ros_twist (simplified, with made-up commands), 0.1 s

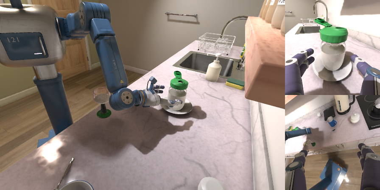R 575 -194 390, 36 56 -75, 51 -79 -34, 126, tips 0 -75 146, 12 74 147, -12 74 147. L 582 542 84, -17 96 -24, 98 17 -1, 96, tips 0 57 145, 12 -56 147, -12 -55 147. Camera 1032 200 425, -77 36 -53, 40 91 4

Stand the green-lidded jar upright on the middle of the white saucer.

right_twist: {linear: {x: 0.000, y: 0.000, z: 0.000}, angular: {x: 0.00, y: 0.00, z: 0.00}}
right_gripper: {position: 0.126}
right_thumb: {thumb_x: 0.000, thumb_y: 0.000, thumb_z: 0.000}
right_index: {index_x: 0.000, index_y: 0.000, index_z: 0.000}
right_middle: {middle_x: 0.000, middle_y: 0.000, middle_z: 0.000}
left_twist: {linear: {x: 0.031, y: -0.143, z: 0.069}, angular: {x: 0.00, y: 0.00, z: 0.00}}
left_gripper: {position: 0.105}
left_thumb: {thumb_x: 0.000, thumb_y: 0.031, thumb_z: 0.000}
left_index: {index_x: 0.000, index_y: -0.027, index_z: 0.001}
left_middle: {middle_x: 0.000, middle_y: -0.027, middle_z: 0.000}
